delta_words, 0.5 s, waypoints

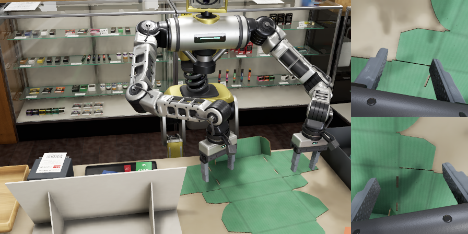R 136 721 993, 6 100 3, -83 7 -55, 89. L 430 762 1078, -8 100 -2, -95 -8 -29, 60. Base. Camera 818, 0 47 88, 100 0 0

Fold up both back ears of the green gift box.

R left 26 down 40 near 10 tipaway 1 cw 16 close 29 L right 0 B500500500
